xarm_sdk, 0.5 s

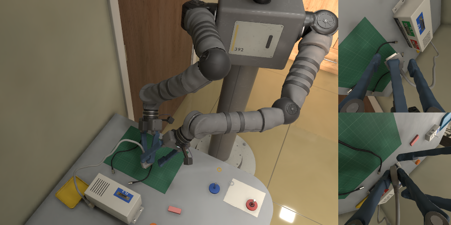R 524 -358 99, 76 6 -65, 43 70 57, 13. L 535 -337 119, 22 -61 -76, 25 -72 65, 72. Camera 1095 -203 1154, -61 -8 -79, -14 99 1
right.set_servo_cartesian([523.5, -357.9, 99.1, 138.8, 30.6, 124.8])
right.set_gripper_position(92)
left.set_servo_cartesian([535.0, -337.4, 118.6, 139.5, -0.4, 19.6])
left.set_gripper_position(491)

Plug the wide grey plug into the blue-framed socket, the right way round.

right.set_servo_cartesian([536.0, -366.9, 104.1, 140.4, 27.8, 121.2])
right.set_gripper_position(0)
left.set_servo_cartesian([513.9, -254.4, 121.3, 139.3, -0.6, 21.8])
